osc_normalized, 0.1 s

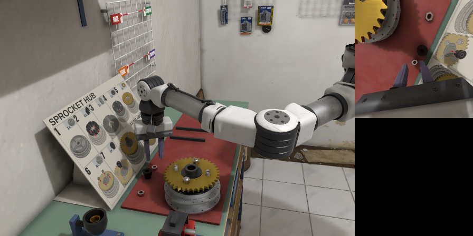R 738 336 69, 3 3 -100, 61 79 4, 30. Base. Camera 193 902 558, 56 -71 -42, -80 -60 -5

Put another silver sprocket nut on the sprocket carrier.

[0.012, -0.005, -0.039, -0.008, 0.008, 0.034, 0.45, 0.000, 0.000, 0.000]
